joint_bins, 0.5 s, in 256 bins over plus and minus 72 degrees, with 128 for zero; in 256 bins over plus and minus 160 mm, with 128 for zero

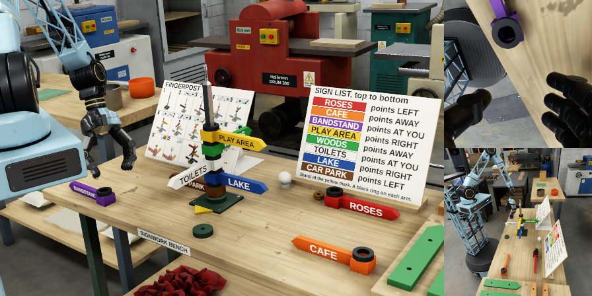R joints -76 44 -26 127 13 31 45, 354 304 136, -2 -36 -93, 100 -7 0, 70, tips 0 -48 176, 30 45 178, 0 46 178, -30 46 178. Torso joints 585. Base. Camera -79 -1100 711, 47 81 -36, 85 -53 -7

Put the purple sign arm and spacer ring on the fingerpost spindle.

119 141 135 118 120 118 120 117 128 128 128 128 128 128 128 128 128 128 128 128 128 128 128 128
